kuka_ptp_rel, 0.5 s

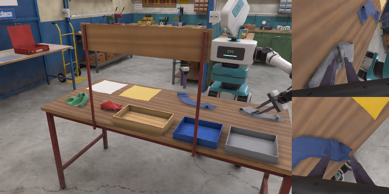R joints 79 80 -80 134 87 -88 109, 327 -304 873, 5 3 -100, -81 -58 -6, 67. L joints 70 50 -72 60 118 -102 -20, 457 292 849, -37 -58 -73, -37 -63 69, 26. Torso joints 314. Base. Camera 2022 311 1523, -80 -46 -39, -50 87 0

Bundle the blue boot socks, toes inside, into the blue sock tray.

R: PTP_REL {A1 0.01, A2 -0.06, A3 0.01, A4 -0.03, A5 0.01, A6 -0.03, A7 0.02}
L: PTP_REL {A1 3.55, A2 8.51, A3 -0.55, A4 15.21, A5 -7.48, A6 5.49, A7 17.36}
L: GRIP(43.7)
